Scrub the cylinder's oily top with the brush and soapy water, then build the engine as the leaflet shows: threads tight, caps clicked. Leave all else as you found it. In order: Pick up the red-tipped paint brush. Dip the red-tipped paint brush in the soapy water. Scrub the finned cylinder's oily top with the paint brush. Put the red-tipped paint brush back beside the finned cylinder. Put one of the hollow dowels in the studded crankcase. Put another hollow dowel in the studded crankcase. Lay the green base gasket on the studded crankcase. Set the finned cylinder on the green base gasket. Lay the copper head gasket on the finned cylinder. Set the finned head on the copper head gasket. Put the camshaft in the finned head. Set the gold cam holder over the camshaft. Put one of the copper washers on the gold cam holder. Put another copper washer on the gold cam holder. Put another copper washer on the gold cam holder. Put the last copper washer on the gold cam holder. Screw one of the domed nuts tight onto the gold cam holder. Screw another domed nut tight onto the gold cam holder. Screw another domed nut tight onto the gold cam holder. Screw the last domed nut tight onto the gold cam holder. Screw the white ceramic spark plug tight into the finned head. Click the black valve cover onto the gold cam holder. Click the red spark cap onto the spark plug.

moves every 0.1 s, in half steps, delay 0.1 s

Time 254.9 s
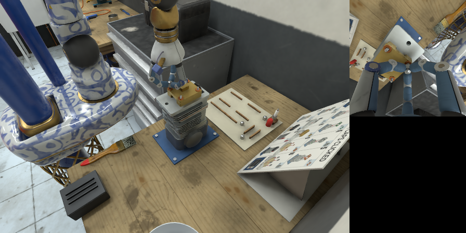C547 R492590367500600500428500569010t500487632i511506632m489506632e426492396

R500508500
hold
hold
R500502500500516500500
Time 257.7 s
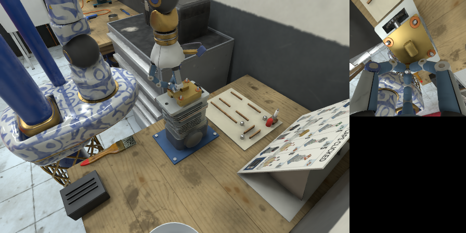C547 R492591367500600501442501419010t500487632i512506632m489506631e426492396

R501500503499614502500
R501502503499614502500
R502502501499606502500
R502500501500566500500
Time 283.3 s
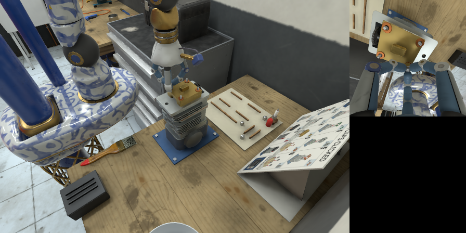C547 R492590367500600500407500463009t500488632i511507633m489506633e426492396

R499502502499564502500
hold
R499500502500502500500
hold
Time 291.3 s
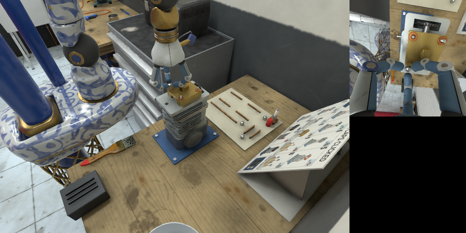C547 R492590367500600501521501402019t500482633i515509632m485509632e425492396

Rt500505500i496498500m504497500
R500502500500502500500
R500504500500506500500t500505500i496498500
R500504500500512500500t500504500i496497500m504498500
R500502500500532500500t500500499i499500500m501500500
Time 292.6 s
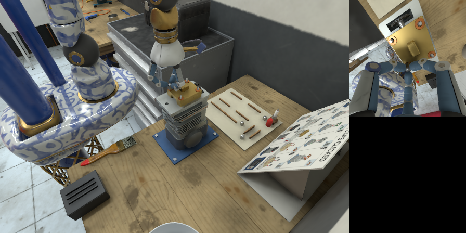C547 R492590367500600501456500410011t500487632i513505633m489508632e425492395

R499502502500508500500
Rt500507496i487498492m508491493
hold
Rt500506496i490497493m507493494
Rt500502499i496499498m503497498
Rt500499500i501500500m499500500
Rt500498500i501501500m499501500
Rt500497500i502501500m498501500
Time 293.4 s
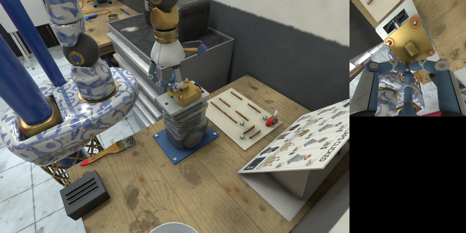C547 R492590367500600500450500413012t500487632i513506633m489508632e425492396

R500502500t500497500i503502500m497502500
Rt500497500i503502500
Rm498501500
Ri500501500
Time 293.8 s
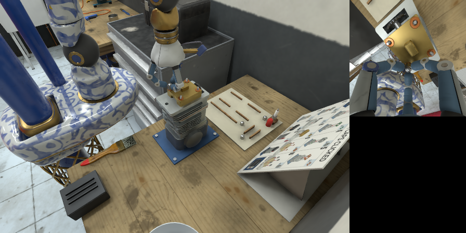C547 R492590367500600501450500414019t500483632i516507632m486510632e426492396

Rt500499500i499501500m499499500
Rm499499500
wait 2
R500480500t500499500i501501500m499500500
R504462500500496500500
R534460496500478500500
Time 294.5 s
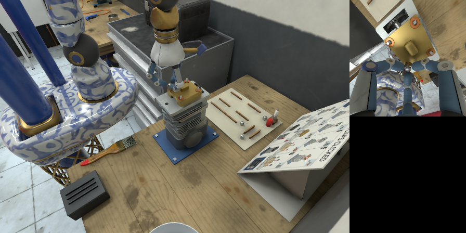C547 R492589367500600500450500414020t500482632i516509632m485509632e425492396

R571470493500456500500
R598488490500440500500
R608504488501432498500e598522490
R610518486501428498500
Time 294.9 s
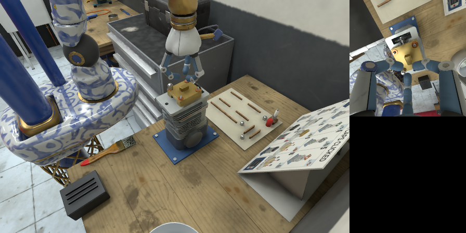C547 R506582366500600501477500403022t500481632i517509632m484509632e435493396

R612530487501428498500
R613546490499428497500
R609558488499428497500
R603572488499432497500
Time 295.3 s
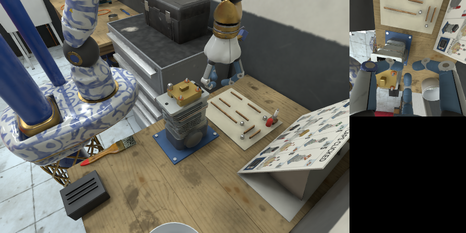C547 R530588363499600501531501405022t500481632i517509632m484509632e459502392

R596588490501438498500
R583602491501446496500
R567612492500456496500
R548618493499468497500
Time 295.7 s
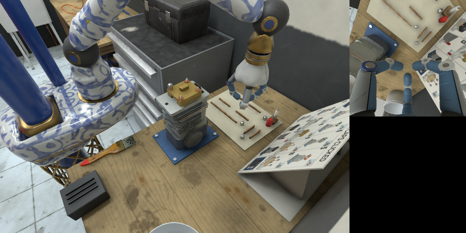C547 R551607361499600501571502430022t500481632i517509632m484509632e479519386

R534618496499476497500
R522600500499486497500
R509576499499494497500
R503552499
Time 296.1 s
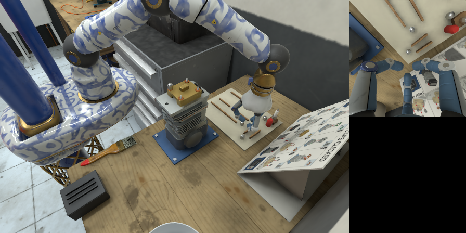C547 R560631360499600500583501445022t500481632i517509632m484509632e490535382

R501532498
R500516500501500498500
hold
R498500499
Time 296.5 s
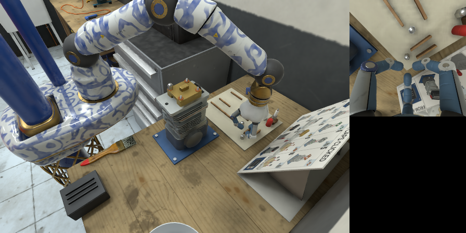C547 R560639360500600500584501446022t500481632i517509632m484509632e492539381

hold
R500502500
R497520503
R496540505
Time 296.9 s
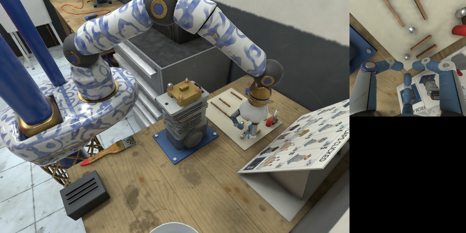C547 R560639360500600500584500446022t500481632i517509632m484509632e492539381

R497546503498500499500
R497540501
R500530500
R500522500
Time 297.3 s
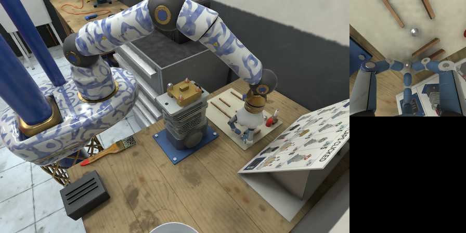C547 R559648361500600500584500446022t500481632i517509632m484509632e494543381

R500512500
hold
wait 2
Rt500505500i496498500m504498500
hold
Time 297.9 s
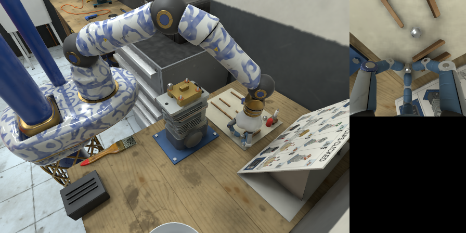C547 R559651361500600500584500446022t500481632i517509632m484509632e494545381

Rt500505500i496498500m504498500
Rt500504500i496498500m504498500
Rt500499500i498499500m504497500
Rt500500499i498499498m502499498
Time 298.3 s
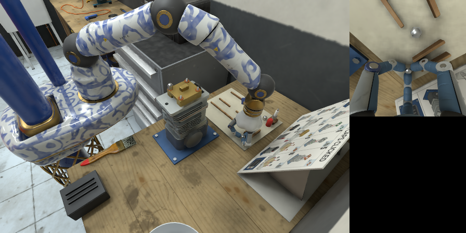C547 R559651361500600500584500446013t500487633i513508633m488507633e494545381

Rt500503497i494497495m505497495
Rt500507495i491495493m508496493
hold
Rt500505497i493496495
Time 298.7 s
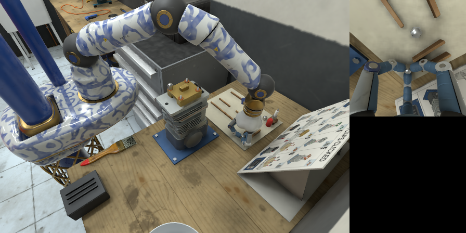C547 R559651361500600500584500446010t500487632i512507631m489506631e494545381

hold
hold
R500488500
R500474500
R498462499
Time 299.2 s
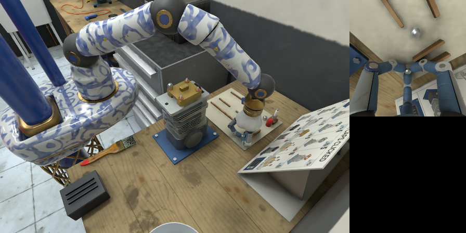C547 R559650361500600500584500446010t500487631i512507631m489506631e494543381

R498450499500496500500
R493426502500484500500
R484400502502468501500
R471388502502446501500
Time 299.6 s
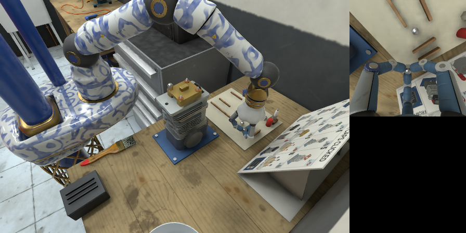C547 R559639361501600500587499450010t500487631i512507631m489506631e491537382

R461386502500424500500
R454394504499410502500
R449410504501404503500
R447424503501400503500
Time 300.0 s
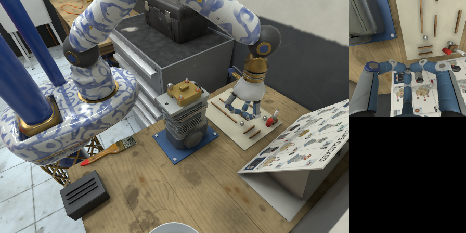C547 R549612362501600500599499510010t500487631i512507631m489506631e475516380

R447434503499400502500
R447442503500400500500e441460486
R449448504502402501500i493495495e441464486
R449454504501402503500
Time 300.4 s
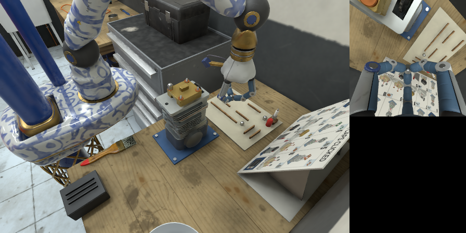C547 R539600362501600500572499569010t500487631i512507631m489506631e464509379

R449460504499402502500
R447464503500402500500
R447466503502402501500
R449472504501402503500
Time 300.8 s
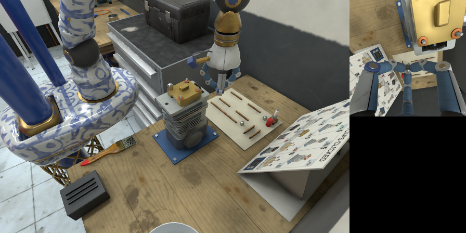C547 R527591363501600500506500600010t500487631i512507631m489506631e452501379

R451478505500402500500
R454488504500410500500
R461498502500424500500
R478502502501454503500
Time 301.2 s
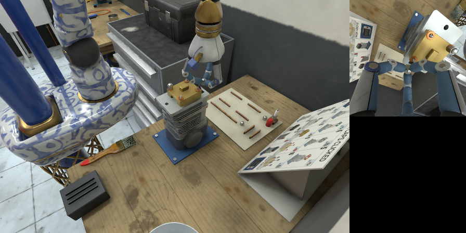C547 R516586364501600500438501579010t500487631i512507631m489506631e441497382

hold
hold
hold
R500506500
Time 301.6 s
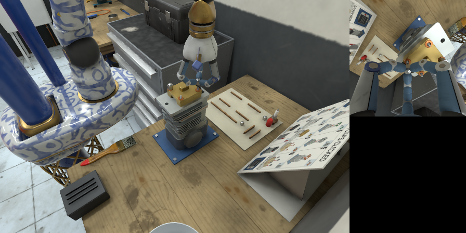C547 R513586364500600500424500564010t500487631i512507631m489506631e440496382

R500514500
R502514501
R502512501
R500510500
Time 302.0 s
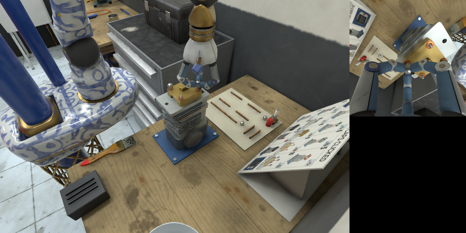C547 R514589364499600500424499565010t500487631i512507631m489506631e441497382

R500508500
R500506500t500505497i494494495
R500506500
hold
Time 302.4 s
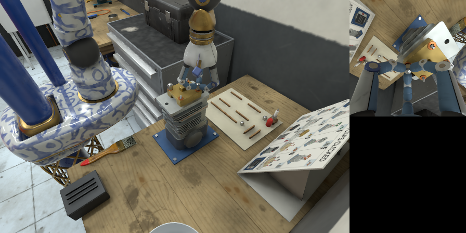C547 R514591364499600500424499565010t500487631i512506631m489506631e441497381

hold
R500502500500516500500
R500502500500534500500
R501502498500552500500
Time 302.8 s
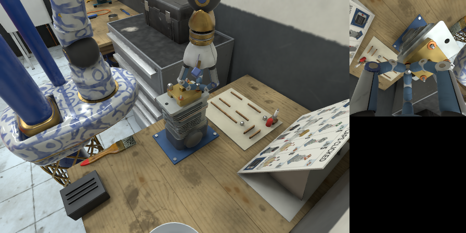C547 R514591364500600500427500568010t500487631i512506631m489506631e441497381

R501502498500568500500
R501502498500588500500
R501502498499604502500
R500502500497612501500i492497496m507496496
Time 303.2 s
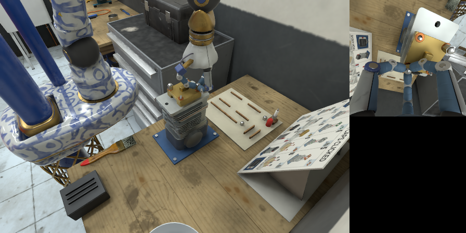C547 R514591364500600500469500595010t500487631i513504631m489506631e442497383

R500504500498612499500
R498502499500612500500e499500502
R500502500500612500500
R500502500499612502500i492498496
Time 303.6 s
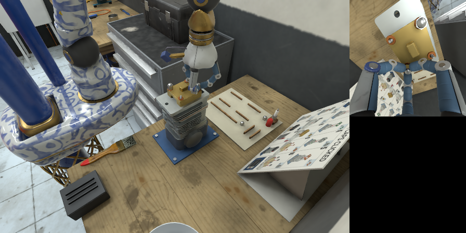C547 R514591364500600500550500587010t500487631i513504631m489506631e442496384

R500502500499614502500
R500502500500612500500
R500502500498612499500
R500502500499612502500
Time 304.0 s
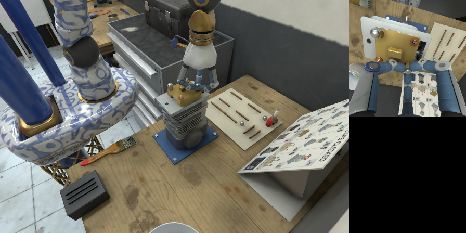C547 R513591364500600500600500510010t500487631i513505631m489506632e443496387

R500502500499612502500i491499495m507495495
R500504500500612500500
R500502500498612499500
R500502500497612501500
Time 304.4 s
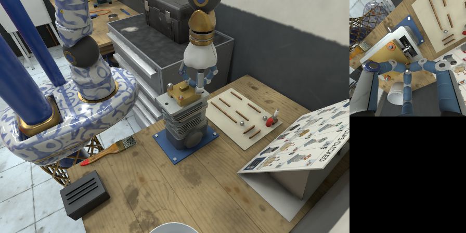C547 R513591364499600500580501440010t500487631i513505631m489506631e444496388

R500502500500610500500e502500501
R500502500500610500500
R500502500500612500500
R500502500500612500500
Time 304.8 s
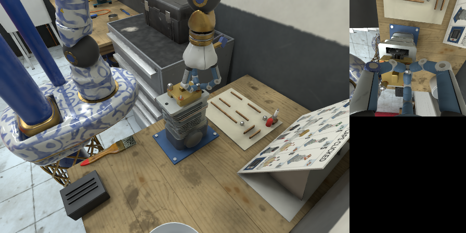C547 R513591364499600500508500400010t500487631i512506631m489506631e444496389

R500502500499610502500
R500502500499610502500
R501504498498612499500
R503504499498612499500
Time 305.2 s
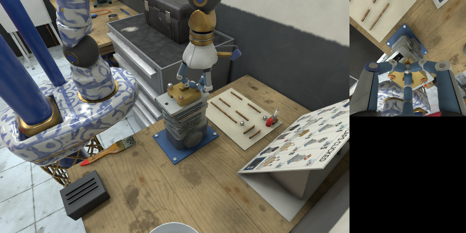C547 R513591364499600501431500427010t500487632i512506631m490507631e445496391

R503502499498602499500
R500502500498564499500
hold
R501502498500504500500
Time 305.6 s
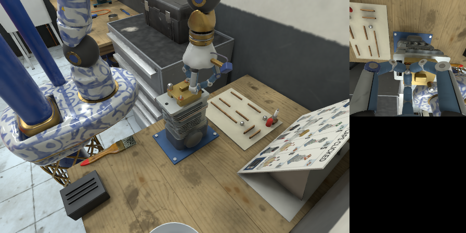C547 R514591364500600500401500488010t500487631i512506631m489506631e445496393

Ri493498496m507494495
Rt500504498i495498498m505495497
R500498500500498500500t500501499i498499499m502498499
R500494500500494500500t500499500i501500500m500501500
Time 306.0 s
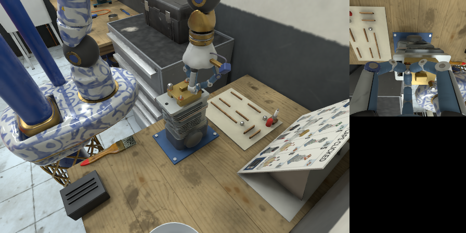C547 R514591364500600500400500491010t500487631i512506631m489506631e445496393

R501492498500488500500t500499500i501501500m499501500
R501492498500474500500t500498499i501501499m499501499
R500496500502440501500t500498499i502501499m498501499e495500490
R500498500502406501500t500498500i501501500
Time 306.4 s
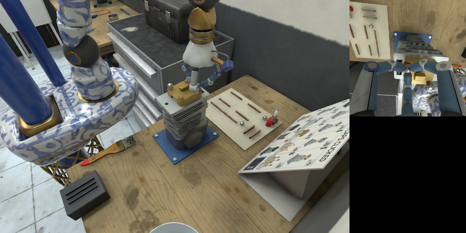C547 R514590364500600500402500480014t500485631i513507631m487508632e445496393

R500500500503390499500t500498501i501501501
R499500502503388499500i501501501m498501501
R500500500501388498500
R500500500501388498500t500499501i501501501
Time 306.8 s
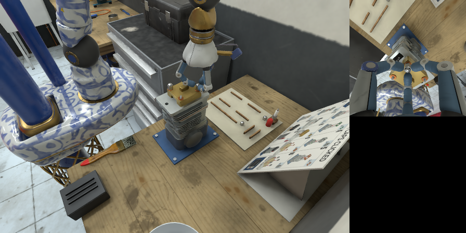C547 R513590364499600501444500417018t500483632i514508631m486509631e444496391

R500500500500388500500i501501501
R498500499500388500500
R500500500502386501500
R500498500502386501500
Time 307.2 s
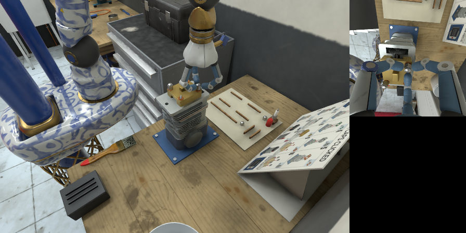C547 R513590364499600500526500403020t500482633i515509632m485509632e443496390

R501500498500388500500m499500501
R500500500501388498500
R500500500503388499500e494500487
R500500500502388501500
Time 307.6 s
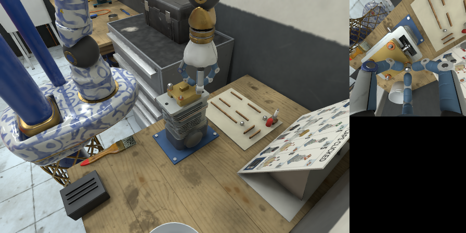C547 R514590364499600500590500457020t500482633i515509632m484509633e443496388

R501500498500388500500
R500500500500388500500
R500500500500388500500
R502500501503388499500
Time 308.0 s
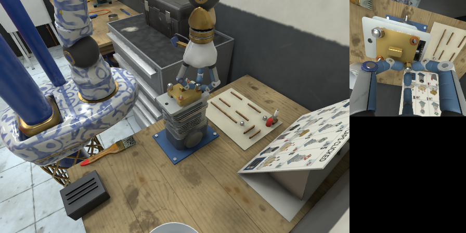C547 R514590364499600499592501539020t500482633i515509632m484509633e442496386

R500500500503388499500
R500498500500388500500
R499498502500388500500
R499500502501388498500
